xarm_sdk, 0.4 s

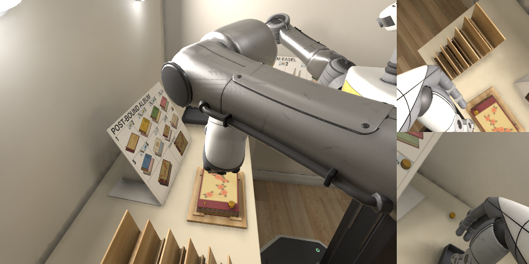R 664 -426 911, 0 1 -100, 100 -4 0, 30, tips 15 27 134, 26 74 136, 7 74 135, -11 44 71. L 479 248 1125, 2 -76 -65, 2 -65 76, 10, tips 15 -31 134, 17 -69 135, 7 -47 80, -11 -43 71. Base. Camera 467 648 1411, 11 -85 -52, -99 -15 4
right.set_servo_cartesian([663.7, -425.7, 911.4, -180.0, -0.4, 87.7])
right.set_gripper_position(246)
right.move_thumb(14.8, 27.5, 133.8)
right.move_index(25.8, 73.8, 135.6)
right.move_middle(6.9, 73.7, 135.2)
right.move_ring(-10.6, 43.5, 71.0)
left.set_servo_cartesian([478.8, 248.1, 1124.5, 130.4, 0.1, 1.6])
left.set_gripper_position(86)
left.move_thumb(15.4, -31.4, 134.2)
left.move_index(16.6, -68.9, 135.4)
left.move_middle(6.6, -47.3, 80.4)
left.move_ring(-10.7, -42.9, 71.1)
base.move(0.0, 0.0, 0.0)

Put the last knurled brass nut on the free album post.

right.set_servo_cartesian([663.0, -425.3, 912.1, -180.0, -0.3, 87.7])
right.set_gripper_position(248)
right.move_thumb(15.3, 27.4, 133.8)
right.move_index(25.8, 73.5, 135.6)
right.move_middle(6.9, 74.0, 135.5)
right.move_ring(-10.6, 43.5, 71.1)
left.set_servo_cartesian([477.9, 248.4, 1124.9, 130.3, 0.1, 1.6])
left.set_gripper_position(87)
left.move_thumb(15.3, -31.3, 134.2)
left.move_index(16.5, -70.0, 134.9)
left.move_middle(6.5, -47.1, 80.6)
left.move_ring(-10.7, -42.9, 71.2)
base.move(34.4, -51.5, 0.0)
